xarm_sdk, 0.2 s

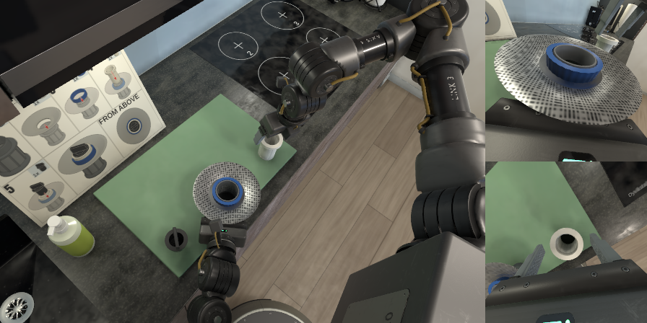R 420 -454 1021, 21 -12 -97, -51 -86 0, 88. L 432 -244 947, 45 -86 -26, -89 -46 0, 66. Camera 305 58 1722, 17 -48 -86, -85 -52 12
right.set_servo_cartesian([420.2, -454.1, 1021.0, -179.8, -13.8, -30.9])
right.set_gripper_position(678)
left.set_servo_cartesian([432.3, -244.2, 946.8, -179.8, -75.0, -62.7])
left.set_gripper_position(511)

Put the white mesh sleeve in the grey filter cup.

right.set_servo_cartesian([420.3, -454.3, 1010.8, -179.7, -13.9, -30.9])
left.set_servo_cartesian([432.1, -244.0, 946.9, -180.0, -75.0, -62.5])
left.set_gripper_position(384)
